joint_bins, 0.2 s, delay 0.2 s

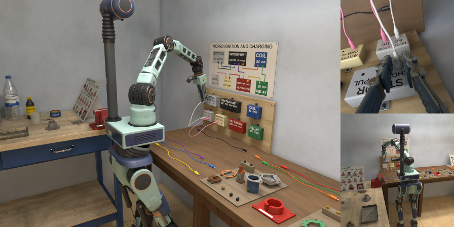R joints -39 43 -19 72 7 52 23, 640 273 230, 28 -1 -96, 0 100 -1, 21. Torso joints 405. Base. Camera -521 -1186 599, 50 83 -25, 86 -52 0

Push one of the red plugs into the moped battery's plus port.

154 115 143 143 130 131 71 39 128 128 128 128
